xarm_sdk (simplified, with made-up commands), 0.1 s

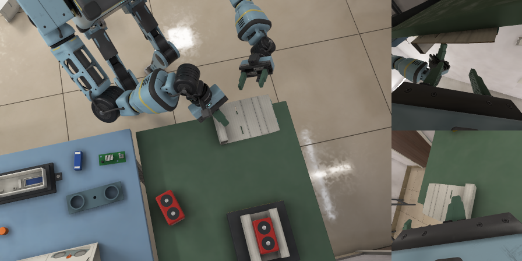R 634 -6 78, 62 22 -75, -1 -96 -28, 0. L 584 154 55, 49 -78 40, 61 63 48, 62. Camera 885 -314 1227, -24 18 -95, 62 78 0
right.set_servo_cartesian([633.8, -5.5, 77.8, -159.3, -36.2, -13.1])
right.set_gripper_position(0)
left.set_servo_cartesian([583.6, 154.4, 54.6, 50.5, 51.3, -0.7])
left.set_gripper_position(478)

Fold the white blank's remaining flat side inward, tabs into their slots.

right.set_servo_cartesian([635.4, -5.8, 76.4, -160.1, -34.8, -12.7])
left.set_servo_cartesian([581.9, 161.7, 51.7, 16.9, 63.1, -29.1])
